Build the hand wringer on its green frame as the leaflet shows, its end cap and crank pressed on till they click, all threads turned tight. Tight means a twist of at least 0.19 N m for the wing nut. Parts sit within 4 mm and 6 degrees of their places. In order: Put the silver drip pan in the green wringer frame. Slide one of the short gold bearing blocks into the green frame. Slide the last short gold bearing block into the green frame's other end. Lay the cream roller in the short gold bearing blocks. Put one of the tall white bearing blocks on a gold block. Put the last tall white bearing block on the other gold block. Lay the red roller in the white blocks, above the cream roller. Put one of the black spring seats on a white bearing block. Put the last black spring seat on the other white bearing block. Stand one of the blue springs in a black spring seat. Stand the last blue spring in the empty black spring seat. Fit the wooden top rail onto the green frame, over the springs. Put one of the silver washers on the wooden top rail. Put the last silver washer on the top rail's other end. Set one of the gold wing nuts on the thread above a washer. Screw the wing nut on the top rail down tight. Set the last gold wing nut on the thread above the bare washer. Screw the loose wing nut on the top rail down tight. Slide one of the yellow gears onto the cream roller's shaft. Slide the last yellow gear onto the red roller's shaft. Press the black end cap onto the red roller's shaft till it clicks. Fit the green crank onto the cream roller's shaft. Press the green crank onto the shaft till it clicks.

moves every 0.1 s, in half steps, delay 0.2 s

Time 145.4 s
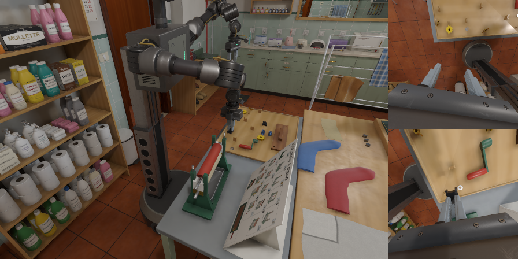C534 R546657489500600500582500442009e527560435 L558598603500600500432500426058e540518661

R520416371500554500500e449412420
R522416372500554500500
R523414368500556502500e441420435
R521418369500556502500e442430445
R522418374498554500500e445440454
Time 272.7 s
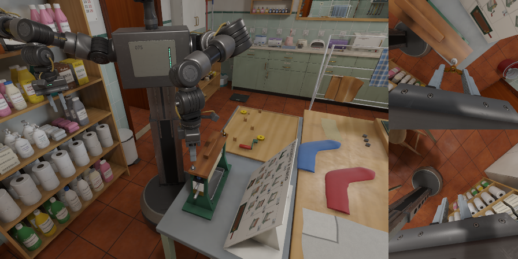C534 R356598442500600500418500443024e304519473 L494622394501600500512500401041e531532439

hold
L500522498
L503542494498498502500
L502550496
L502538496
L500530500
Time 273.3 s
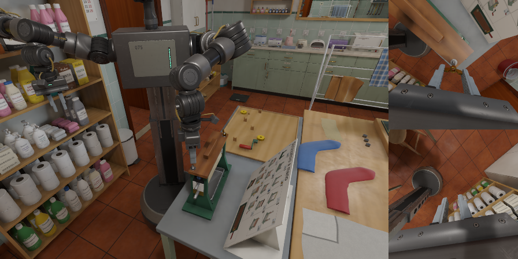C534 R356598442500600500418500443024e304519473 L494627394500600500513500401041e531536438

L500524502500508500500
L500516500500544500500
L500506498500584500500e486480500
L502502500500612498500
L502502500500618498500
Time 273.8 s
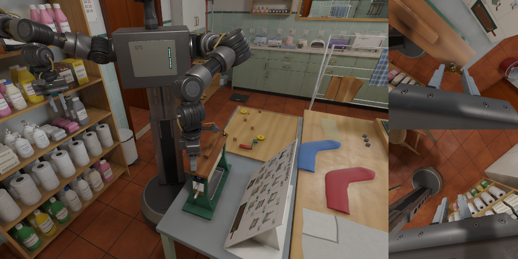C534 R356598442500600500418500443024e304518473 L494633394500600499496499400041e530538437

L502502500500620498500e492488501
L502502500500618500500e500500500
L502502500500616500500e500506498
L502502500500610498500e500506498
L502502500500576498500
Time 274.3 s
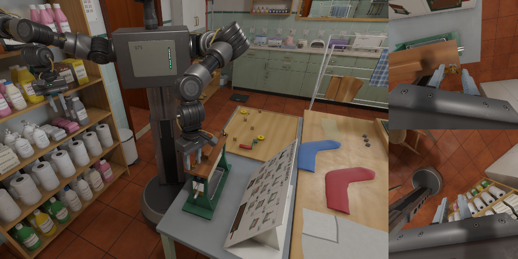C534 R356598442500600500418500443024e304519473 L494633394500600499415499447041e529535438

hold
hold
hold
L500502500500500500510
hold
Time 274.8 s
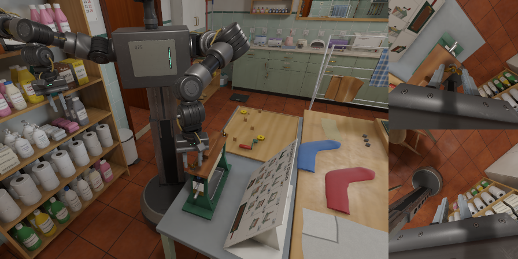C534 R356598442500600500418500443024e304518473 L494633394500600499401500487041e529535438

hold
hold
L500498496
L501496488
L501494476
L493494473
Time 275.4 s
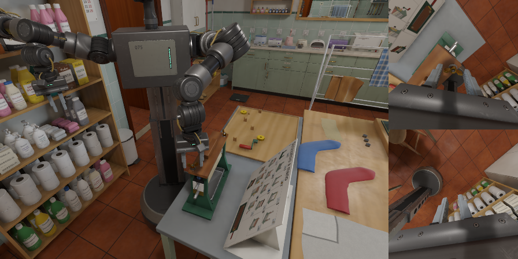C534 R356598442500600500418500443024e304518473 L494633393500600499401500487051e528535437

L481496474
L466500480
L457500487
L454500499
L457498509500498500500
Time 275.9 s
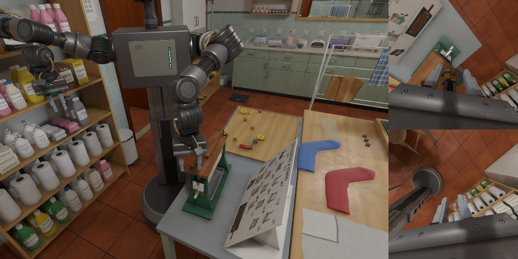C534 R356598442500600500418500443024e304518473 L490633387500600500401500487051e520537436

L467500523500492500500
L478500532500484500500
L498500538500480500500
L514500538500478500500
L533498526500478500500
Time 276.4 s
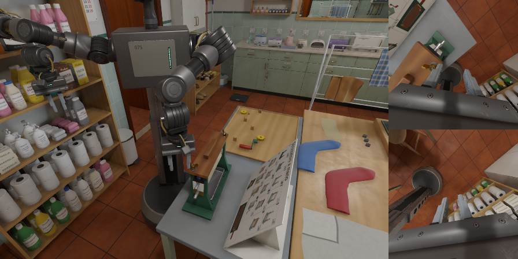C534 R356598442500600500418500443024e304518473 L482632391500600499402500481051e519537436

L543500511500478500500
L546500489500478500500
L541500472500478500500
L525500458500480500500
L507500453500480500500
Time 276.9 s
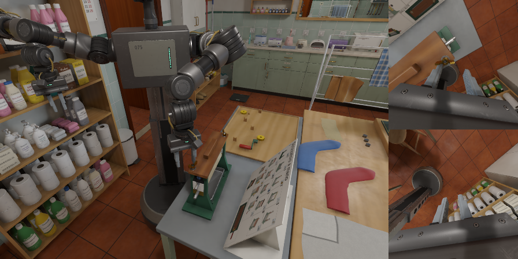C534 R356598442500600500418500443024e304518473 L489632394500600499407500463050e527537437

L483500456500480500500
L468500466500478500500
L459500485500478500500
L459500505500478500500
L471498523498480500500
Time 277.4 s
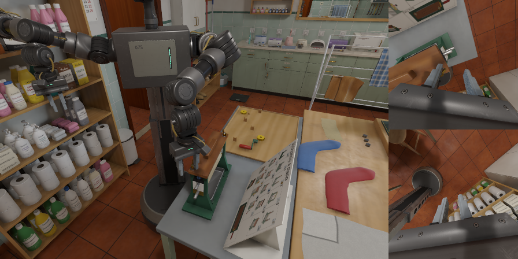C534 R356598442500600500418500443024e304518473 L488632385500600500415500447051e518541435

L484498534498480500500
L508498539500478500500
L526500535500478500500
L542500521500478500500
L548500503502480500500e536498506
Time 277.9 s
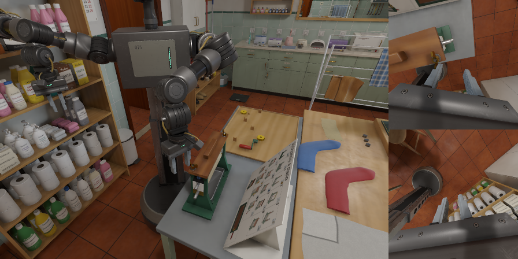C534 R356598442500600500418500443024e304518473 L484632391500600499426499433050e523541435

L546500483502480500500e516496504
L536500466500478500500e498502500
L519500456500478500500
L499500454500478500500
L478500461500480500500
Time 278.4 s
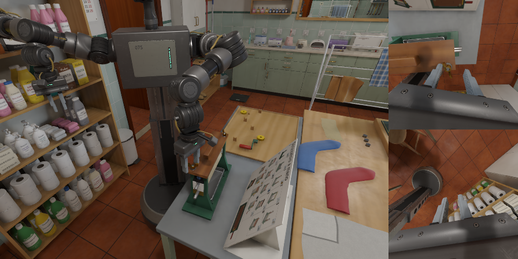C534 R356598442500600500418500443024e304519473 L494632389500600499439499421051e526542436

L465500474498480500500
L458500495498480500500
L464500514500478500500
L478500532500478500500
L497498542500478500500
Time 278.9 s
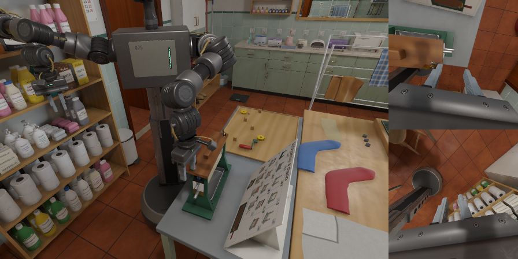C534 R356598442500600500418500443024e305519473 L488632383500600499453499412051e517544434

L520498540500478500500
L535498530500480500500e549490508
L547500515500480500500e541484509
L549500497500480500500e531488508
L543500479500478500500e508500501
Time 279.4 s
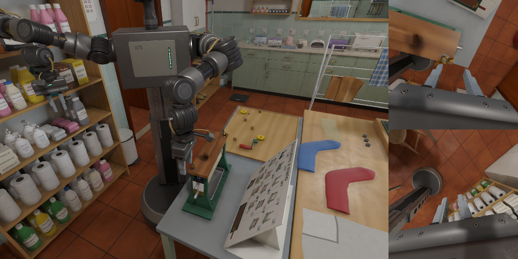C534 R356598442500600500418500443024e304518473 L490632391500600499470499405050e528543436

L530500463500478500500
L509500457500478500500
L491502459500478500500
L471500469500480500500
L463500486500480500500
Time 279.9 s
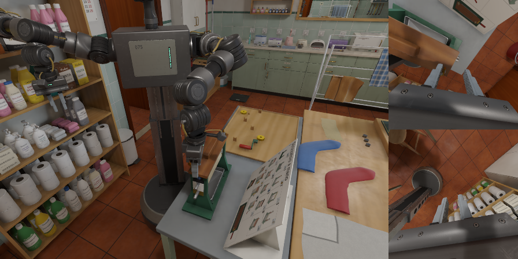C534 R356598442500600500418500443024e304518473 L497632384500600499488499401051e524544435

L463498508500480500500
L471498527500478500500e510490503
L490500539500478500500e532484506
L507500543500480500500e545486507
L508498539500486500500e544492507
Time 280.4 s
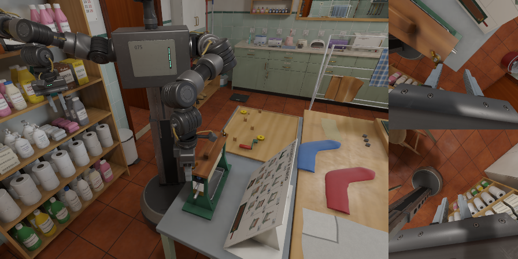C534 R356598442500600500418500443024e304519473 L490632384500600500505500400050e521544435

L502500534e532498506
L499504528e524500505
L506506521e524500505
L515508514e522500504
L521506506
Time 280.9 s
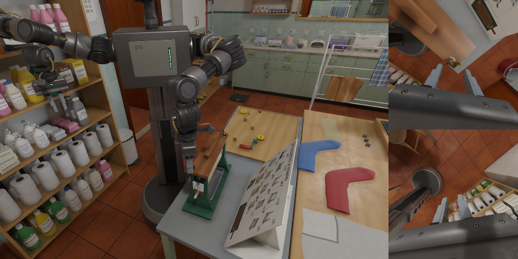C534 R356598442500600500418500443024e304518473 L491633392500600499513499401051e529543436

L518504502
hold
hold
hold
L502500500
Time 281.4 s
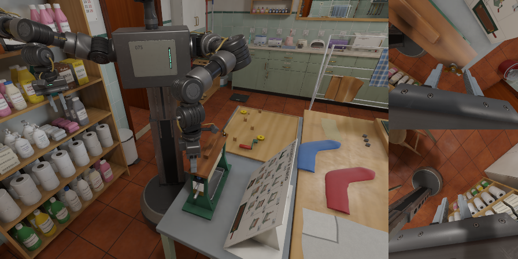C534 R356598442500600500418500443024e304518473 L494634394500600500513499401051e532543437

L506500501500498500500
L506500501500490500500
L504500502500484502460
L500500502500486500460
L500498500500494500460
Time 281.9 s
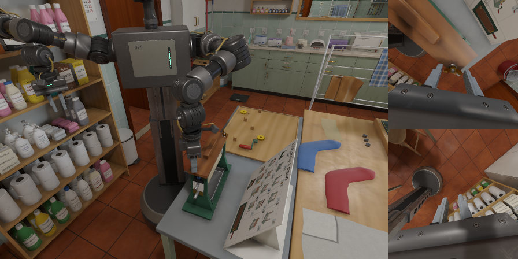C534 R356598442500600500418500443024e304518473 L494634394500600500517500401051e532544437

L498498500500498500460
L498498500500500500490
L498498500500500500490
L498498500500508500490
L498498500500544502500
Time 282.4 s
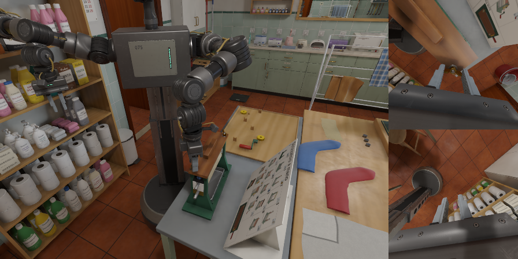C534 R356598442500600500418500443024e304518473 L495634394501600500522500402041e532544437

L498498500500584500500
L498498500500608500500
L498498502500614500500e492470503
L498498502500616500500
L500498504500616500500
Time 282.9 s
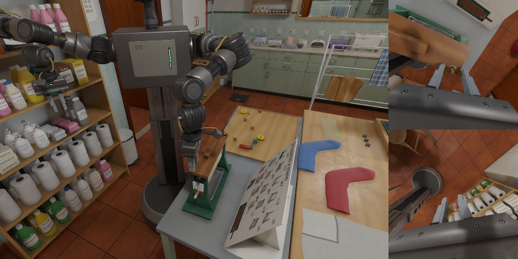C534 R356598442500600500418500443024e304518473 L495634393500600499459500409041e531540437

L500498504500616498500
L499498506500614498500
L501498506500614498500e496490502
L501498506500614498500e500500500
L503498506500616498500e504502500
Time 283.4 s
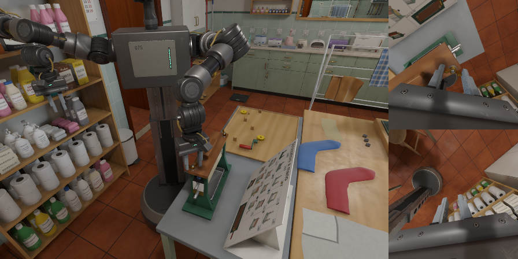C534 R356598442500600500418500443024e304519473 L494634393500600499402500481041e529535437

L503498506500616498500
L505498507500616498500e500498500
L505498507500614496500e500500500
L506498505500614496500e500502500
L508498505500614496500e498500500
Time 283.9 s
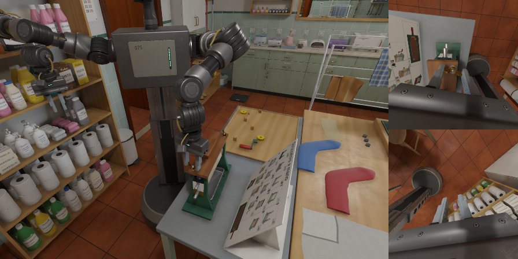C534 R356598442500600500418500443024e304518473 L493634393499600499428500570041e529535437

L508498505500614498500e498498500
L508498503498614498500e502500500
L510498503498616498500e498496500
L510498501498608498500e494486501
L508498501500572498500
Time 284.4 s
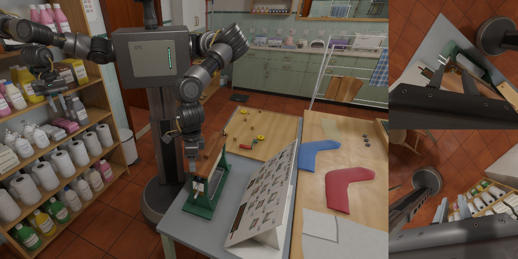C534 R356598442500600500418500443024e304519473 L493634394499600500516501599041e529536437

L504498500500534498500
hold
hold
hold
L500498504500500500514
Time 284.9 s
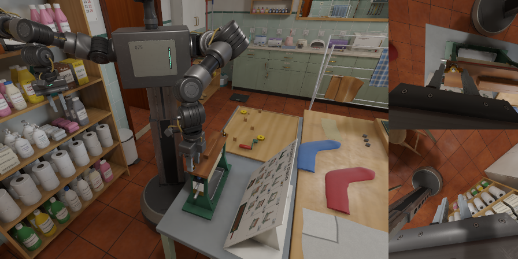C534 R356598442500600500418500443024e304518473 L494634393500600499546500589040e528534438

hold
hold
hold
L502486500
L502462500
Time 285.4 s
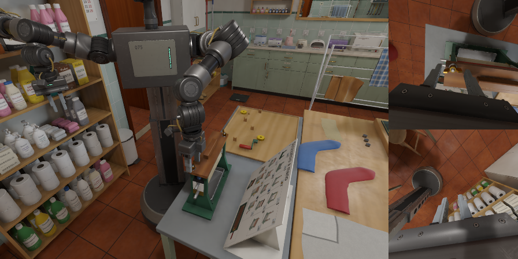C534 R356598442500600500418500443024e304518473 L494634394500600499546500589054e527533438

L514440516500498500500
L537434546500492500500
L566436580500488500500
L585442604500484502500
L578456593502486502500
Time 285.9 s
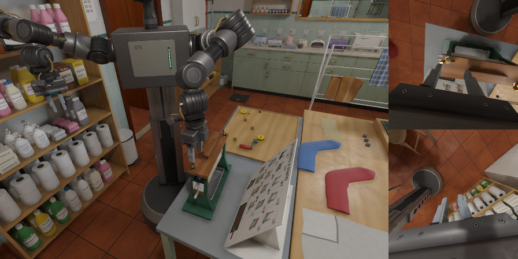C534 R356598442500600500418500443024e304518473 L500622401501600499543501590054e537523443

L546476555502490500500
hold
hold
hold
hold
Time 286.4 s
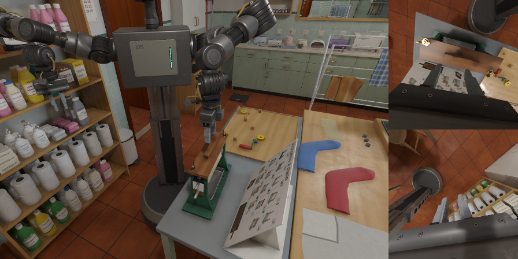C534 R356598442500600500418500443024e304518473 L510616413500600499536501593054e551518451

hold
L508500505
L506500505
hold
hold
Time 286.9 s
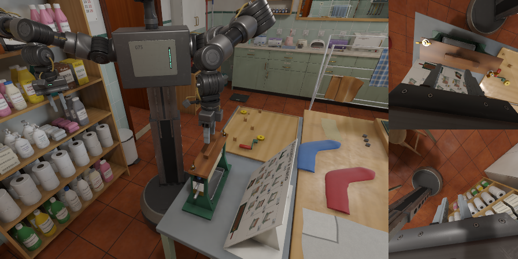C534 R356598443500600500418500443024e304518473 L511616413500600499536500593054e551518451

hold
L502500500
hold
B500500502
B500500506
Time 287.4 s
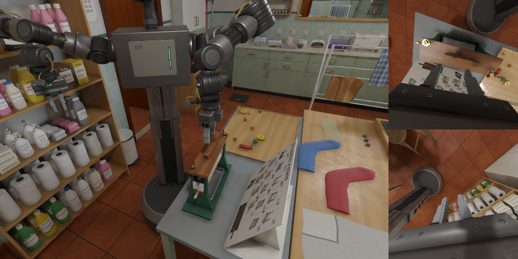C534 R356598442500600500418500443024e304518473 L511616413500600500536500593054e551518451

B500500512
B500500518
B500500524
R504498500 B500500530
L504500502 B500500535
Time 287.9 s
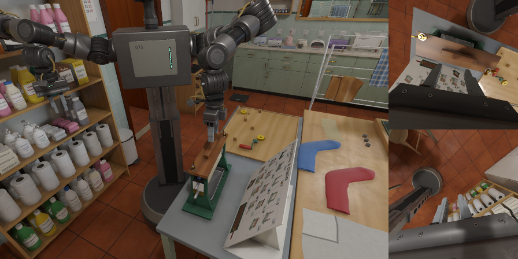C534 R360598438500600500421500439024e308518466 L516616416501600500532500595054e555518456

B500500541
B500500545
R502500500 B500500551
B500500555
B500500560
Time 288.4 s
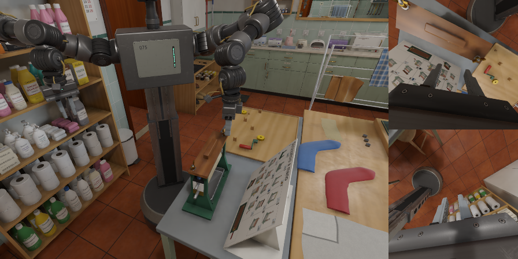C534 R377598427500600500431500428024e320518447 L534616429501600500517500598054e567518474

R502500500 B500500564
L502500502 B500500568
L502500502 B500500572
R500498500 B500500575
B500500579
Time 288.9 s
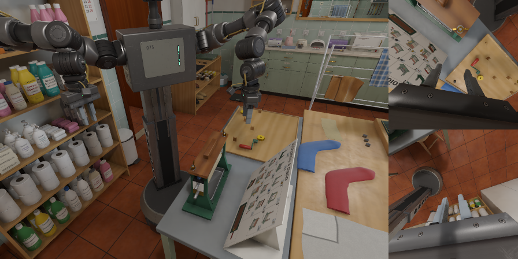C534 R405598414500600500449500414024e345518420 L557616453500600500494500600054e578518504

B500500582
R502500502 B500500583
B500500586
B500500587
B500500589
